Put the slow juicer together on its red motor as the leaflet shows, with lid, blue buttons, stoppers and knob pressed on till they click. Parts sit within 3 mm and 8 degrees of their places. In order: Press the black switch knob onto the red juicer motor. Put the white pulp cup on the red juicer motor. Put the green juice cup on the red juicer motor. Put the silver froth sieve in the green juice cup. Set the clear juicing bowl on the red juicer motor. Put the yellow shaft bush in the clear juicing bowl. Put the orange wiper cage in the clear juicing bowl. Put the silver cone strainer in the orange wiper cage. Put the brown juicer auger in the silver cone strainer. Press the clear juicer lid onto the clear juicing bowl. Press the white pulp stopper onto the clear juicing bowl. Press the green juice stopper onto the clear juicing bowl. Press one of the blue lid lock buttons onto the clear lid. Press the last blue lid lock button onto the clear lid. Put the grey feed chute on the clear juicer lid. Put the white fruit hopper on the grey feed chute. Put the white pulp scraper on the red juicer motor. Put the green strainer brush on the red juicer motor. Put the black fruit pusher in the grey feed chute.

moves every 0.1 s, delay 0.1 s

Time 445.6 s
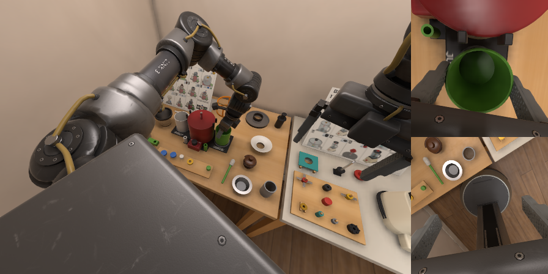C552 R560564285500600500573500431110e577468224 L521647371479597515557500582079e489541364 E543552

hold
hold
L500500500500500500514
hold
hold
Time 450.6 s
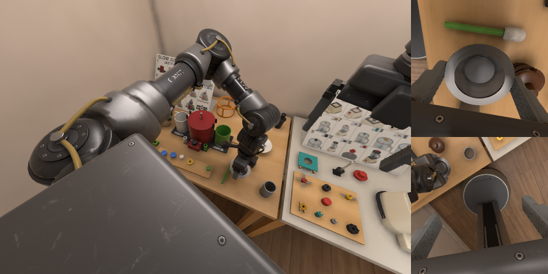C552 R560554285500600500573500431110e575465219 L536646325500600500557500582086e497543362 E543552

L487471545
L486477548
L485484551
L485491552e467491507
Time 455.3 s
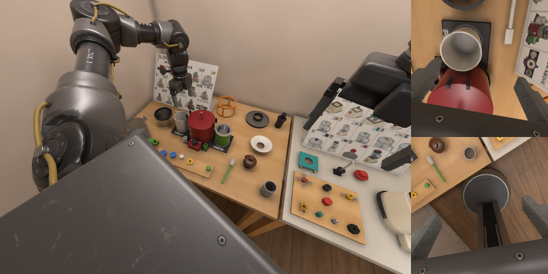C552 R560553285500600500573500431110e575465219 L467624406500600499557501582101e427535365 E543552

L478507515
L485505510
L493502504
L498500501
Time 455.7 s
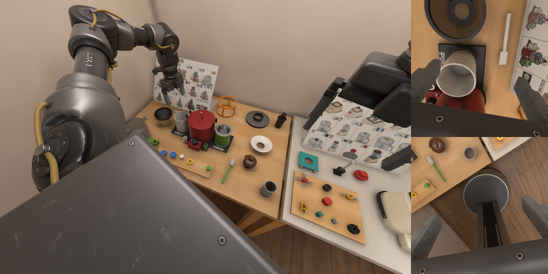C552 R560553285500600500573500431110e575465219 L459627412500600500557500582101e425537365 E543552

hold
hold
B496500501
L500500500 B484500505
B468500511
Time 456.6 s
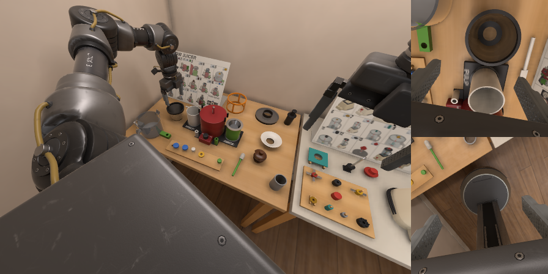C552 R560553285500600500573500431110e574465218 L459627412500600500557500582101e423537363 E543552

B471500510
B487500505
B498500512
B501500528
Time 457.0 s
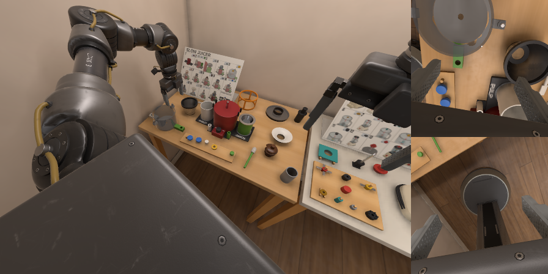C552 R560553285500600500573500431110e575465220 L459627412500600500557499582101e425537365 E543552

L498501500 B501500540
R494498499 B500500537
R495498499 B500500523
hold
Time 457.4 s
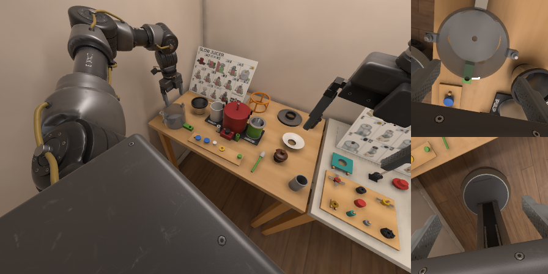C552 R559553285500600500573500431110e575465219 L458627412500600500557500582101e425537364 E543552

R506501499 L506498500
hold
L501500500
hold
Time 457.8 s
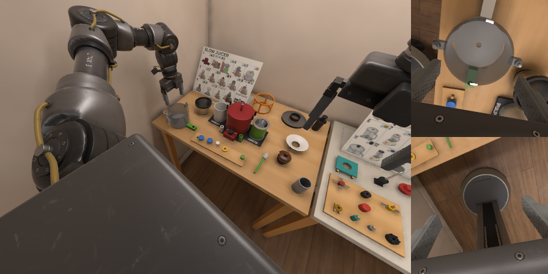C552 R559554285500600500573500431110e574465219 L458627412500600500557500582101e424537365 E543552

hold
hold
hold
L503512499500500500489e501511502
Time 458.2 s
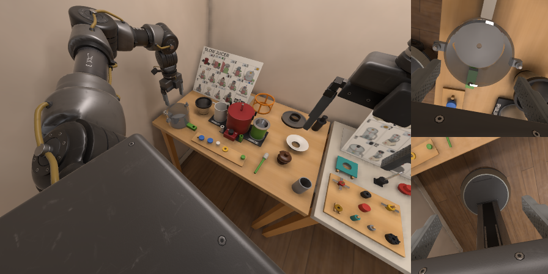C552 R560553285500600500573500431110e575465219 L459627412500600500557500582101e425537365 E543552

L502524499e502517503
L500526499e502519503
L501519500500501500500e501515502
L501510499e501508501
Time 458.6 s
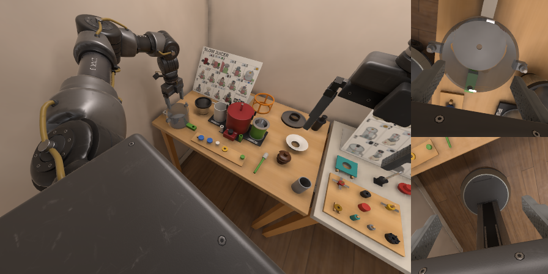C552 R560553285500600500573500431110e575465219 L459635412500600500557500582090e426544366 E543552

hold
hold
hold
hold
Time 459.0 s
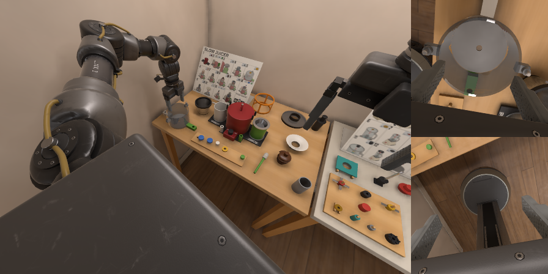C552 R559553285500600500573500431110e574465219 L459637412500600500557500582090e426544366 E543552

hold
hold
L499500500
hold
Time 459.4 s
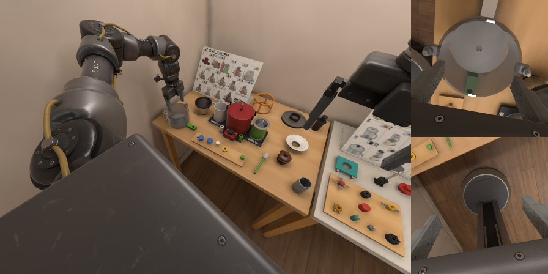C552 R560553285500600500573500431110e575465219 L459637411500600500557500582090e426544366 E543552

hold
hold
L500511499
L499521499
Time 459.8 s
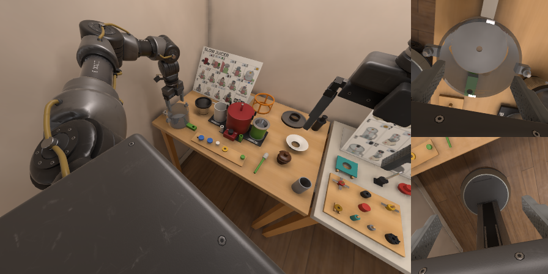C552 R560553285500600500573500431110e575465219 L459638411500600500557500582090e426545366 E543552

L499525500
L500522500e502515502
L500519500
L499516500501500500520
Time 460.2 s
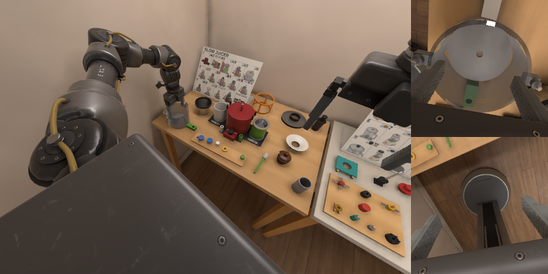C552 R560553285500600500573500431110e575465219 L459648411500600499557501582090e427551367 E543552

L501510500
L500505499
hold
hold
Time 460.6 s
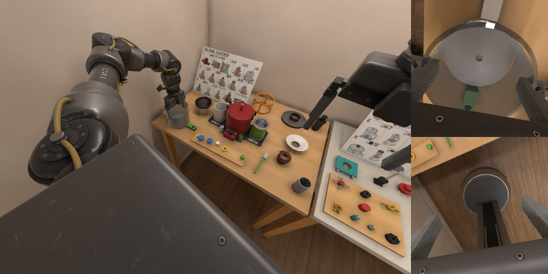C552 R560553285500600500573500431110e575465219 L459651412500600500558500582105e428552367 E543552

hold
L503484499
L507466499
L518453498
L527453495
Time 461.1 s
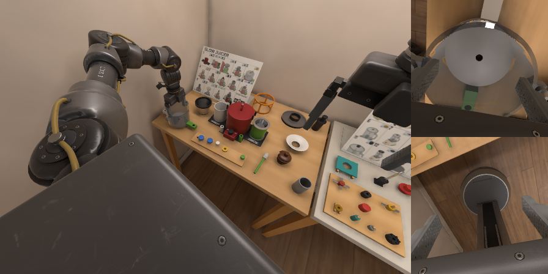C552 R560553285500600500573500431110e575465219 L461642411500600500557500582106e427547366 E543552

L537456494
L541459494e525479505
L542462494e529473504
L542462494e530470502
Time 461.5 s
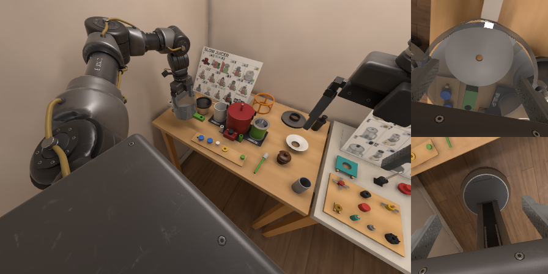C552 R560553285500600500573500431110e574465219 L475625409500600500557500582106e435538368 E543552

L543462493e533468500
L543464493e536472499
L546467493e540472497
L549471493e543476496
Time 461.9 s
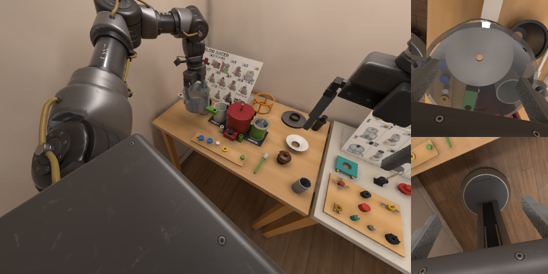C552 R560553285500600500573500431110e575465219 L493611406500600500557500582105e450526368 E543552

L551476493
L552481492
L553488491e552491492
L555492491e555492488
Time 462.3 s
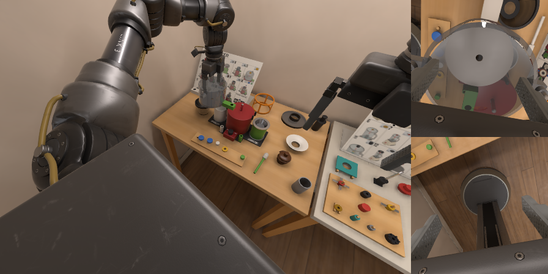C552 R560554285500600500573500431110e574465219 L513602403500600500557500582105e469521365 E543552

L556495491e557497486
L554497492500501500500
L550499492
L543501494
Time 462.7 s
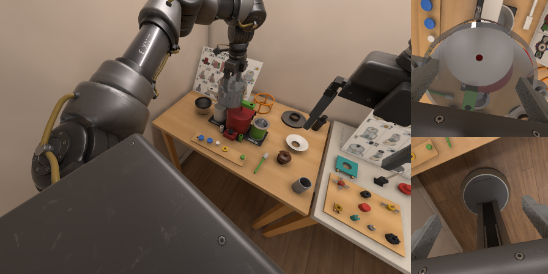C552 R559553285500600500573500431110e574465219 L536600400499600500558500582105e492522359 E543552

L531504496
L518507497
L506506499
L501502500
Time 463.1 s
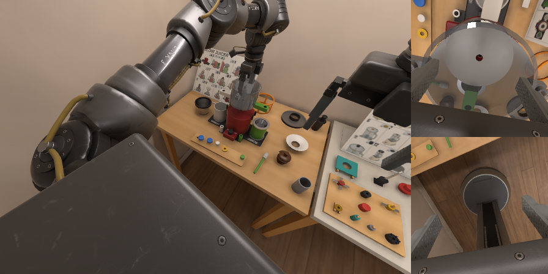C552 R559553285500600500573500431110e574465219 L547603398499600500558501581105e503526355 E543552

hold
hold
hold
L499502500
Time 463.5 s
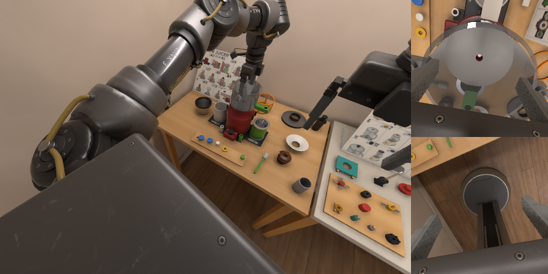C552 R560553285500600500573500431110e575465219 L548603398500600500558500581105e503526354 E543552

L498505501501499499500
L498508501
L499508500
L500511499
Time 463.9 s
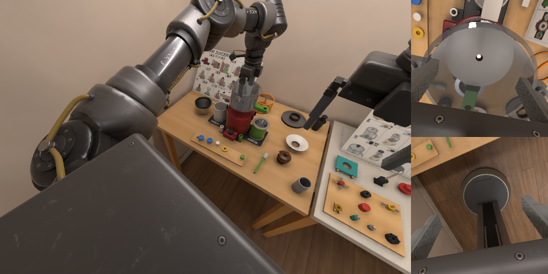C552 R560553285500600500573500431110e575465219 L547606399500600501557499582105e501527356 E543552

L500514499
L500517499
L500516500
L500515500
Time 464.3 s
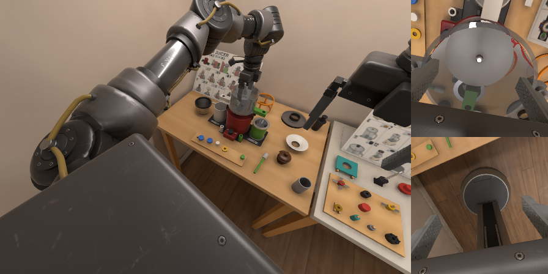C552 R559553285500600500573500431110e574465219 L547612399500600501557499582105e500531358 E543552

L500512500
L500507499
hold
hold
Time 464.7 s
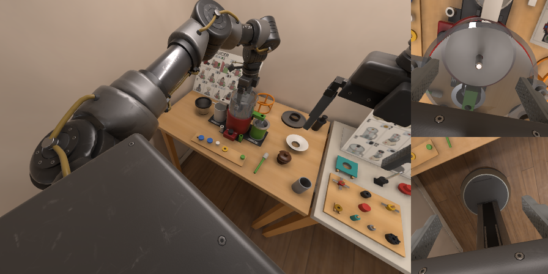C552 R559553285500600500573500431110e574465219 L547617399500600501557499582105e501534358 E543552

hold
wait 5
L500499500500500500490
L500499500500500500490
L500498499500500500490
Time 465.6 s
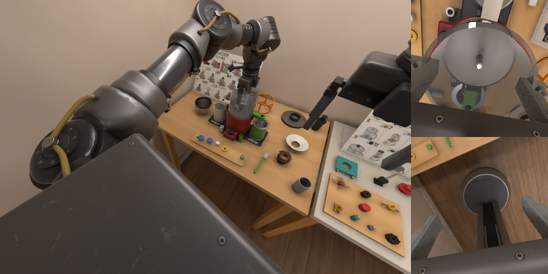C552 R560553285500600500573500431110e574465219 L547617399500600501557499582103e501534358 E543552

L500498499500500500490
L500500500500500500494
hold
hold
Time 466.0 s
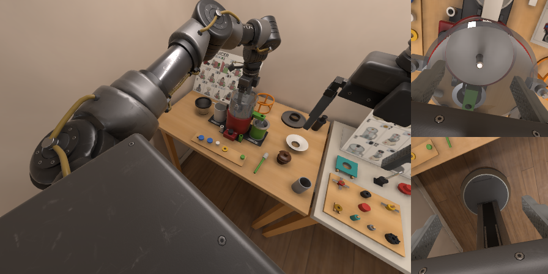C552 R560553285500600500573500431110e575465219 L547616399500600501557499582090e501534358 E543552

hold
hold
hold
L499484499
L499468497
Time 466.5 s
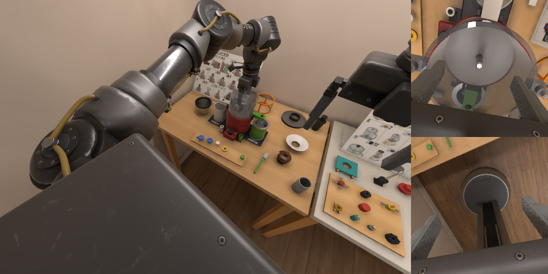C552 R559553285500600500573500431110e574465219 L547615399500600501557500582090e501532358 E543552

L497459488
L494463476
L490472464e467467504
L488484456e465471504
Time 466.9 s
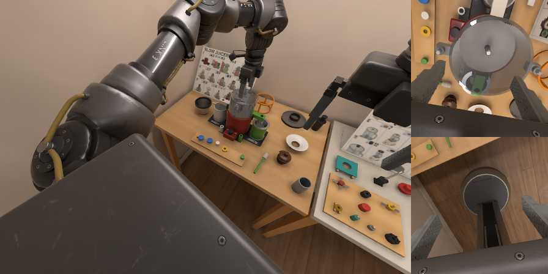C552 R559553285500600500573500431110e574465219 L545600390500600501557499582090e492520358 E543552

L486493452e468480505
L488496453e474485503
L490498459e481486500
L491500465e487490499
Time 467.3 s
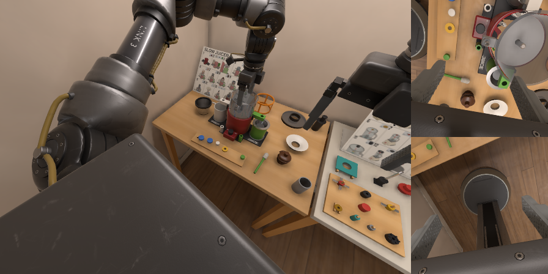C552 R560553285500600500573500431110e575465219 L540598372501600502557498582090e481513359 E543552

L493501473
L495501482
L498500491
L500500496499500500500
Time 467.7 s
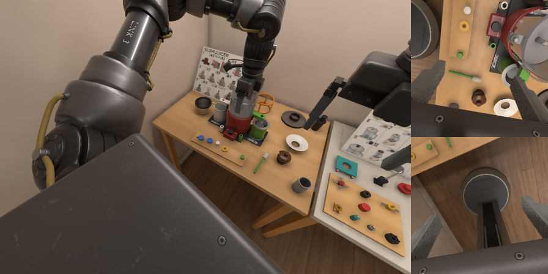C552 R560553285500600500573500431110e575465219 L538598364500600501557499582090e479511359 E543552

hold
hold
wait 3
L500501500
hold
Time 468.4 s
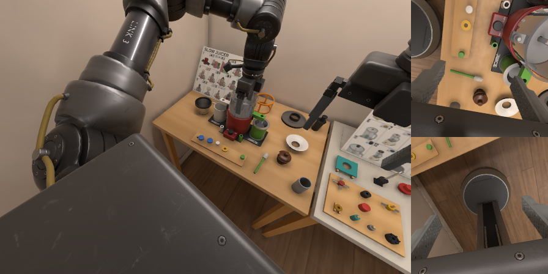C552 R560553285500600500573500431110e575465219 L538598364500600500557499582090e479511359 E543552

hold
hold
B501500503
B506500511
B513500524
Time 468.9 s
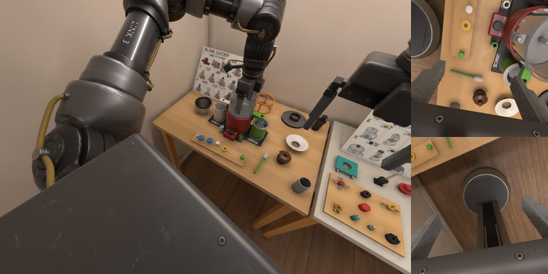C552 R560553285500600500573500431110e575465220 L538598364500600500557499582090e478512360 E543552

L499501502 B520501537
R500501504 L499502504 B526501548
B532502557
B537502565
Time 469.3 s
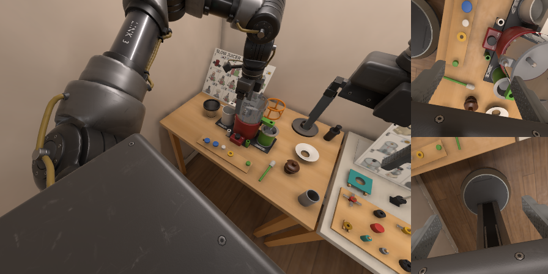C552 R559553285500600500573500431110e576465223 L538598364500600501557499582090e476512361 E543552

R500500501 L499500501 B540503572
B543503577
B544503579
B544503579
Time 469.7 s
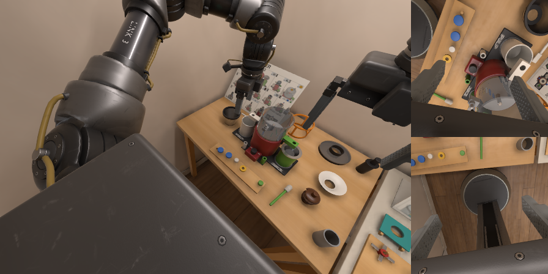C552 R559553285500600500573500431110e576465224 L537598364500600501557499582090e475512361 E543552

R499500501 B542503577
B541503575
B538503568
B534502560
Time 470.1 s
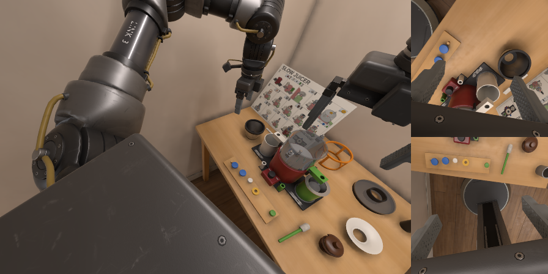C552 R559553285500600500573500431110e575465223 L537598364500600500557500582090e476512361 E543552

B528502549
L500499498 B522501539
L500498497 B515501527
B508501514
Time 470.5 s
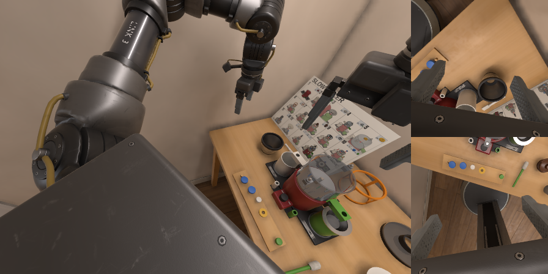C552 R559553285500600500573500431110e574465220 L537598364500600500557500582090e477511359 E543552

R500499496 L501498497 B502501509
B500501513
B499501520
B500501518
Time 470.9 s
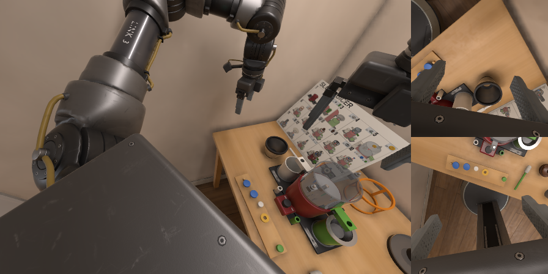C552 R559553285500600500573500431110e574465220 L538598364500600500557499582090e477512360 E543552

hold
hold
hold
hold
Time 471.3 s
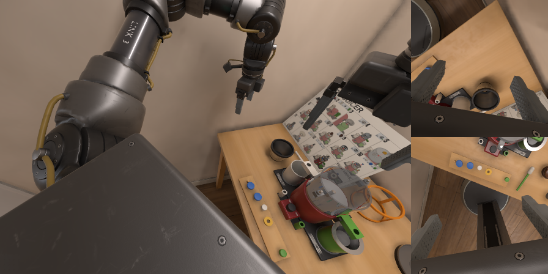C552 R559553285500600500573500431110e575465219 L538598364500600500557500582090e479511359 E543552

hold
hold
L499501501
hold
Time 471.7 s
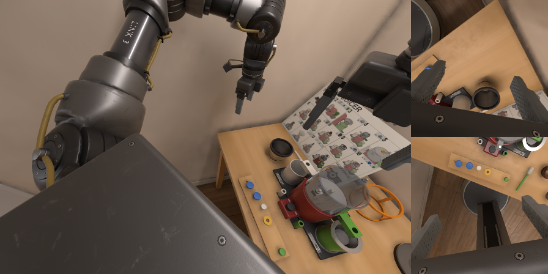C552 R559553285500600500573500431110e575465219 L538598364500600500557499582090e479512359 E543552

hold
hold
B500500500 E498500
E482501
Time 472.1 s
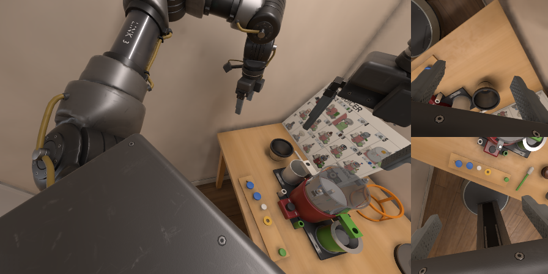C552 R559553285500600500573500431110e574465219 L538598364500600500557499582090e478512360 E543552

E453502
E418503
E391504
E378505
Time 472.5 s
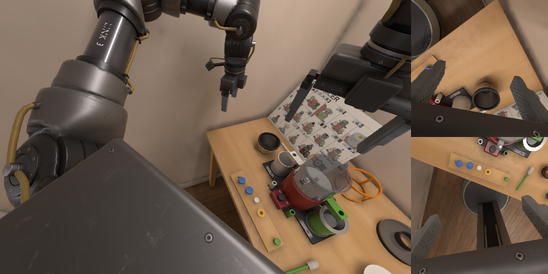C552 R546553296500600500585500448110e575465235 L509598369500600500539500592090e452511352 E531552

E384505
E408504
E443502
hold
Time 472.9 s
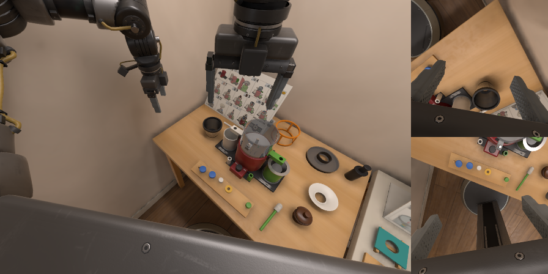C553 R511553310500600500600500492110e564465268 L445598358500600501494499600090e401511318 E505553

hold
hold
hold
hold
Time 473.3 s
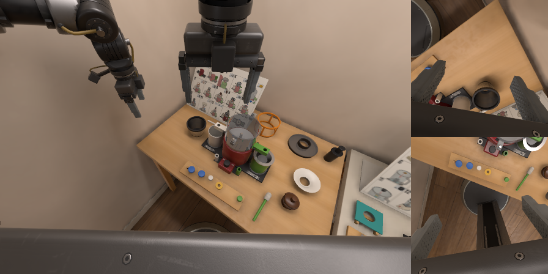C553 R506553311500600500600500498110e561465272 L437598355500600501488499599090e396511312 E501553

hold
R501515499500500500460
R503532497500501500460
R504546496500501500460
R504551496500501500460
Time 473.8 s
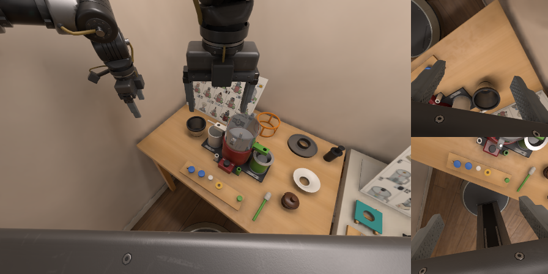C553 R507564310500600500600500497089e561468278 L437598355500600501488499599090e396511312 E501553

R505555496500501500460
R505555495500502500473e489520528
R505555495e486522528
R504554495e484524529
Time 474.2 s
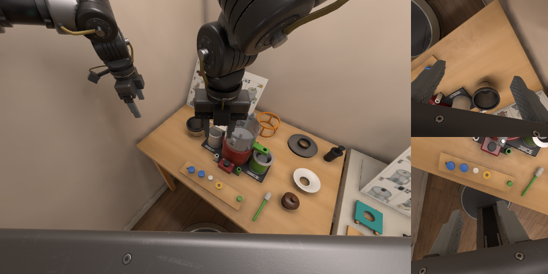C553 R509586308501600500600499495047e557476290 L437597355500600501488499599090e396511312 E501553

R504554495500501501500e483528531
R505554496500502501500e484533532
R505554496e491542537
R505553495501501500500e493548538
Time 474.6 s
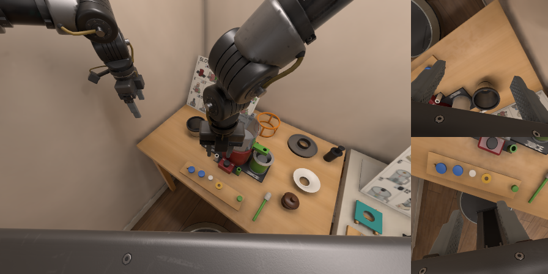C553 R511609306500600499600500493047e551490304 L438598355500600501488499599090e396511312 E501553

R505554495501502500500e496555538
R505554495e499561536
R504555495500501500500e502565533
R504554496500501500500e505567528
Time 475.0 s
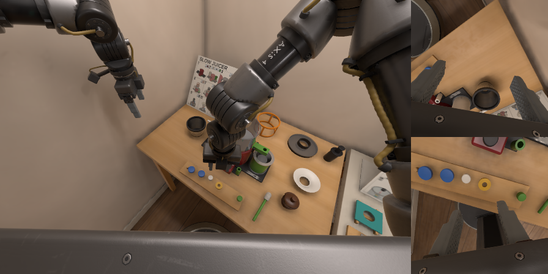C553 R512632304500600500600500491047e550515319 L438598355500600501488499599090e396511312 E501553

R504550496e507566522
R504546496501501500500e506561515
R503537497501501500500
R503528497
